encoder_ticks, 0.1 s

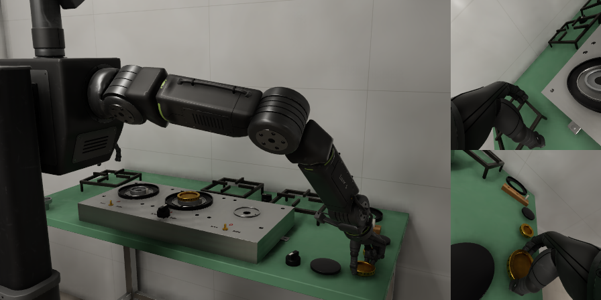R joints 42 86 -91 73 99 -6 6, 381 -629 18, 0 0 -100, 94 -34 0, 54, tips 13 6 105, 20 73 106, 5 73 106, -8 34 55, -18 33 50. L joints 87 73 -109 117 48 -45 55, 492 287 150, 0 0 -100, -99 16 0, 68, tips 13 1 105, 20 -79 105, 5 -79 105, -8 -34 55, -18 -33 50. Torso joints 782. Base. Camera -585 -784 521, 85 47 -22, 48 -88 -1
2527,3029,1012,2883,3172,1983,2117,54,13,6,105,20,73,106,5,73,106,-8,34,55,-18,33,50,3041,2873,808,3379,2595,1540,2668,68,13,1,105,20,-79,105,5,-79,105,-8,-34,55,-18,-33,50,782,0,0,2048

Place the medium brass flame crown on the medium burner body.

2527,3028,1012,2883,3172,1983,2117,55,13,5,105,20,70,106,5,74,106,-8,34,55,-18,33,50,3041,2876,809,3376,2596,1539,2667,68,13,1,105,20,-80,105,5,-80,105,-8,-34,55,-18,-33,49,782,0,0,2048
